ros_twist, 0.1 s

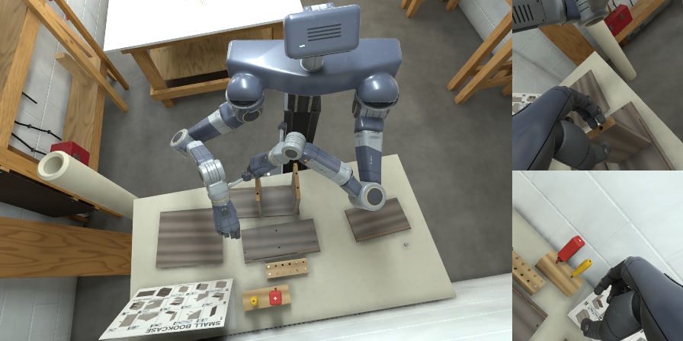R 493 -234 1111, 18 -1 -98, 90 40 16, 24, tips 15 19 125, 15 72 126, 6 43 74, -10 40 66, -21 39 60. L 250 -159 1081, 0 0 -100, -12 99 0, 25, tips 15 -28 123, 23 -68 125, 6 -68 125, -10 -40 66, -22 -39 59. Base. Camera 659 -72 2031, -39 -10 -91, -8 99 -8

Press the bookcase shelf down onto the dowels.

right_twist: {linear: {x: -0.051, y: 0.044, z: -0.023}, angular: {x: -0.13, y: 0.15, z: 0.66}}
right_gripper: {position: 0.020}
right_thumb: {thumb_x: 0.000, thumb_y: 0.046, thumb_z: -0.010}
right_index: {index_x: 0.011, index_y: -0.073, index_z: -0.010}
right_middle: {middle_x: 0.000, middle_y: -0.002, middle_z: -0.014}
right_ring: {ring_x: 0.000, ring_y: 0.000, ring_z: 0.000}
right_little: {little_x: 0.000, little_y: 0.000, little_z: 0.000}
left_twist: {linear: {x: 0.000, y: 0.000, z: 0.000}, angular: {x: 0.00, y: 0.00, z: 0.00}}
left_gripper: {position: 0.029}
left_thumb: {thumb_x: 0.000, thumb_y: 0.000, thumb_z: 0.000}
left_index: {index_x: 0.000, index_y: 0.000, index_z: 0.000}
left_middle: {middle_x: 0.000, middle_y: 0.000, middle_z: 0.000}
left_ring: {ring_x: 0.000, ring_y: 0.000, ring_z: 0.000}
left_little: {little_x: 0.000, little_y: 0.000, little_z: 0.000}
cmd_vel: {linear: {x: 0.000, y: 0.000}, angular: {z: 0.00}}
